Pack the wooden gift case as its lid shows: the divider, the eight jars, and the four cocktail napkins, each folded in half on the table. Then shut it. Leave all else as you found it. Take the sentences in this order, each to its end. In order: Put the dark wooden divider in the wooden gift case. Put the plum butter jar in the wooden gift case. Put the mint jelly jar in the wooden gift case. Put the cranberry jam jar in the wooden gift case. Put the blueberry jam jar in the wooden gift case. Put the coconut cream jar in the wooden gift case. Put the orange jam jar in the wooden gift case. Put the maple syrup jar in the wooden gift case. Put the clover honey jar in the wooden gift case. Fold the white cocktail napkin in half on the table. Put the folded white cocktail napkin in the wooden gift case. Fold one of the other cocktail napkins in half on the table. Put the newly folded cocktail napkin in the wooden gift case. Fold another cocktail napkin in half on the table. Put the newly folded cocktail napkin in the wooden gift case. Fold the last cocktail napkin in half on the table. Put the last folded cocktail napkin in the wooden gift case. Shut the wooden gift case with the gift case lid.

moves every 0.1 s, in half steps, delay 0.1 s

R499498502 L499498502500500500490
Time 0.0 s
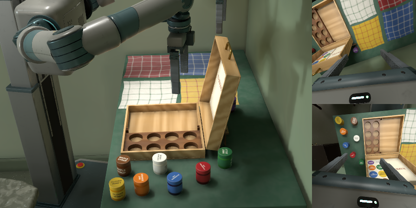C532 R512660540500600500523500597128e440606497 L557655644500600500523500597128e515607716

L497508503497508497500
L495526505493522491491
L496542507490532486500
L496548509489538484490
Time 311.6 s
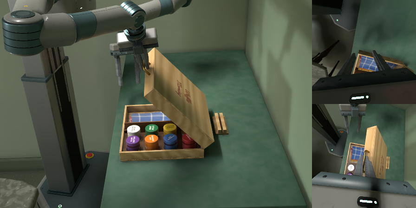C532 R481668584509588546599490501008e412596499 L462712638503596471590510543066e522640712

R449540504501502496500 L537490573508466506500e508484575
R451540503501504496500 L536490571508466506507
R451544503503502495500 L536490571508468506500
R455544504503502495500 L535492567507470504500
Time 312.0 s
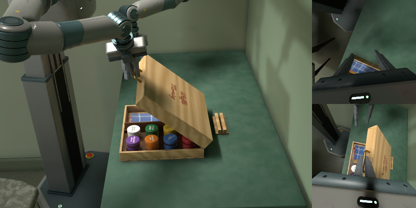C532 R473675584512588546599486501008e403599498 L468710650505597476579511561080e523639726

R455546504503502495500 L526494549505478503500
R457546504501504496500
R459548503501504496500
R462550504501502496500
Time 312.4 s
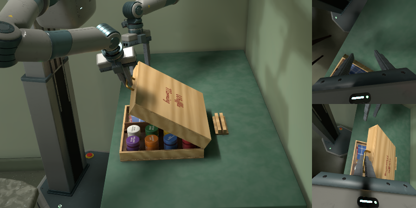C532 R465684584516587546598482501008e395602498 L473710658505598479570511570080e523637737

R464550504503502495500
R466552503
R468552505503504497500
R470554504501504498500
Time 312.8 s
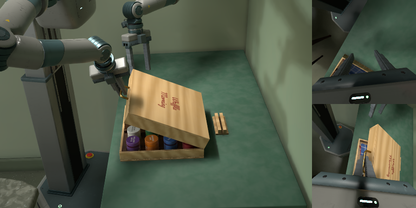C532 R459694584518587546598479501008e390604498 L473710658505598480570511570080e523637736

R472556504501504496500 L499498502
R474556503501502496500
R476556505503502495500e507512502
R478552504
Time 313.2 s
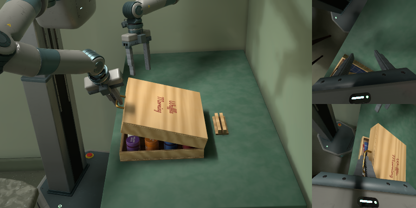C532 R455704584521586546597475501008e388607499 L473710658505598480570511570080e523637736

R483546505503504497500
R485542504501504498500
R488538503501504498500
R491532505
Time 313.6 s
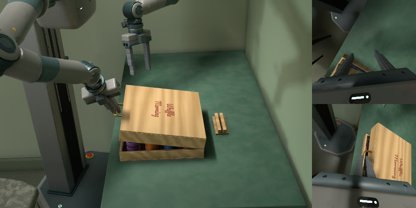C532 R452713584524585546596473501008e390609499 L473710658505598480570511570080e523637736

R493526504502502499500
R493520504502502499500
R495516504
R495512504502504499500
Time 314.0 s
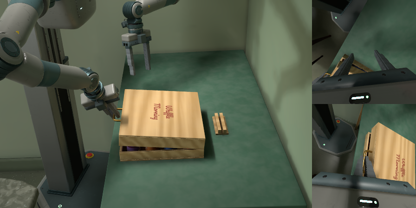C532 R451718584525585546596471501008e392611499 L473709658505598480570511570080e523637736

R495510504
R495510505
R497506505
hold
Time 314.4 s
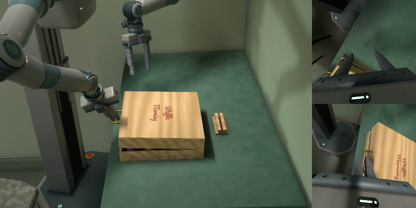C532 R451721584525585546596471501008e392612499 L473710658505598480570511570080e523637736

hold
hold
R497502505504502499500
R497508505
R497512503
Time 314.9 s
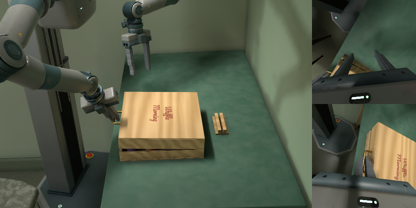C532 R450722584526585546596471501008e393613499 L473710658505598480570511570080e523637736

R497512503502504499500
R497512503
R497510503
R497508505502504499500
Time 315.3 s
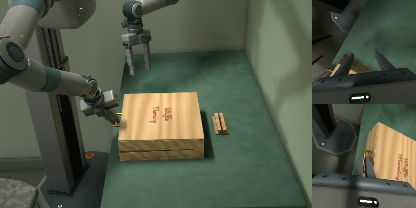C532 R450724584526585546595470501008e393614499 L473710658505598480570511570080e523637736

R497506505
R497506505
R497504505502502499500
hold
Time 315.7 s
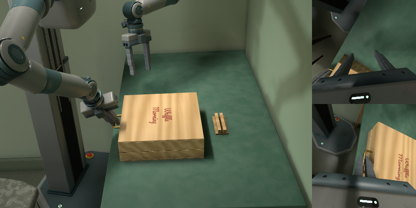C532 R450726584527585546595469501008e394615499 L473710658505598480570511570080e523637736

hold
hold
R497500505502504501504
R495500504502504499508
R495502504
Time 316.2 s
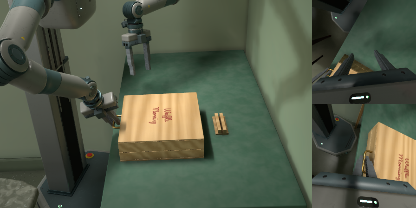C532 R450726584527584546595469500016e394616499 L473710658505598480570511570080e523637736

R494498500
R492488494
R490474488
R487466485
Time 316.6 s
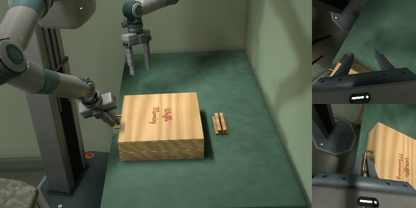C532 R449726584528584546595469499016e392615499 L473710658505598480570511570080e523637736

R485462483
R485464483
R484464480500500500518
R484458471
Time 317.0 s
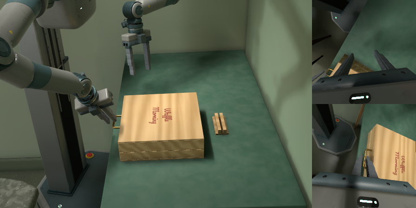C532 R447719580528584546595469499017e386610499 L473709658505598480570511570080e523637736

R483450463500500500520
R481446455
R483446453500500500510
R492452450
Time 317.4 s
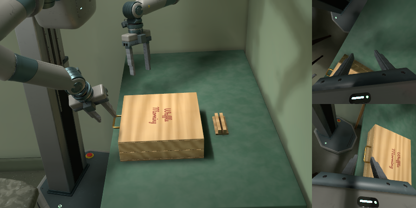C532 R444711573528584546595469499061e373604501 L473710658505598480570511570080e523637736

R506458446500498500509
R513462442
R517464441500500500510e470490511
R515464442e471496508
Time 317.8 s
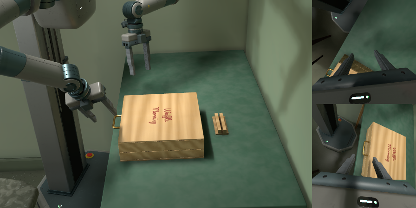C532 R445704563527584546595469500080e363599503 L473710658505598480570511570080e523637736

R515464444500500500510e473496508
R515464442e479498508
R514466446
R510476462
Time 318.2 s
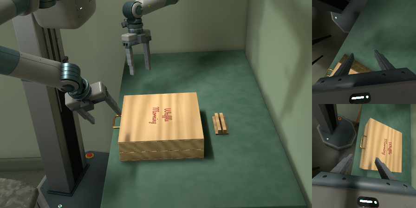C532 R447698552527584547595469500090e358598505 L473709658505598480570511570080e523637736

hold
hold
hold
hold
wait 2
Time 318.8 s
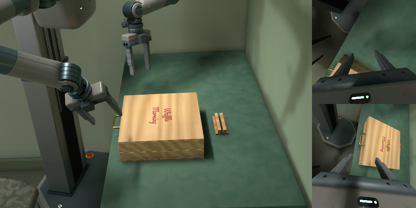C532 R449696549527584546595469500090e357598506 L473709658505598480570511570080e523637736

R499500502
hold
hold
hold
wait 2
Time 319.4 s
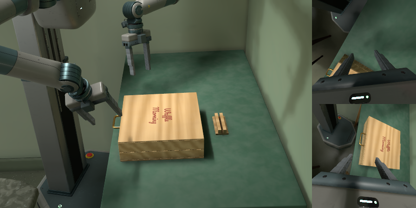C532 R449696549527584546595469500090e357598505 L473709658505598480570511570080e523637736

hold
hold
hold
hold
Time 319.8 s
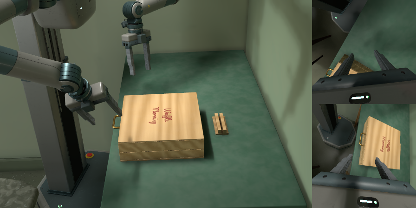C532 R449696549527584546595469500090e357598505 L473709658505598480570511570080e523637736

done
